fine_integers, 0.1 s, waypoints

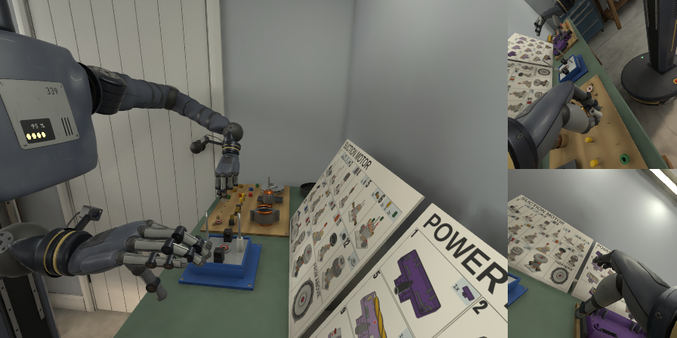R 413 -124 126, 76 11 -64, 65 -3 76, 96, tips 15 -12 123, 21 106 124, 4 106 125, -13 107 122, -28 104 102. L 359 357 55, -1 0 -100, 2 100 0, 4, tips 14 -35 124, 25 -54 126, 6 -54 125, -10 -40 63, -21 -40 57. Base. Camera 561 -421 372, -12 95 -28, 99 12 -1
41332,-12393,12614,17205,17554,9131,9600,1496,-1207,12305,2111,10569,12422,395,10636,12531,-1255,10674,12161,-2816,10439,10221,35891,35710,5461,-254,-31361,-41,441,1411,-3464,12401,2493,-5375,12592,641,-5436,12511,-970,-4016,6330,-2108,-3968,5734,0,0,0

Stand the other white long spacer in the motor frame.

41364,-12431,12596,17211,17558,9129,9600,1492,-1200,12307,2112,10562,12425,393,10631,12533,-1256,10666,12164,-2816,10434,10224,36659,29248,8311,18,-31358,-34,0,1595,-4387,12154,2307,-4754,12375,638,-5017,12304,-970,-4017,6032,-2100,-4014,5454,-6,0,-6
